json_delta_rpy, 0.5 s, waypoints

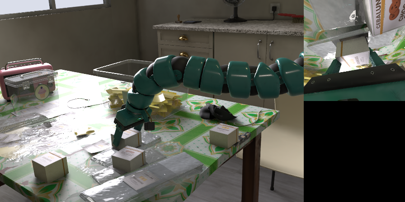R 827 10 797, 46 -2 -89, 5 100 0, 72. Camera 63 716 1266, 64 -70 -32, -75 -66 -6

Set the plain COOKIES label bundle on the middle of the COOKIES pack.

{"arm": {"position": {"x": -0.2, "y": -0.2, "z": -0.9}, "rotation": {"roll": 0.1, "pitch": 0.1, "yaw": 0.0}, "grip": 0.91}}
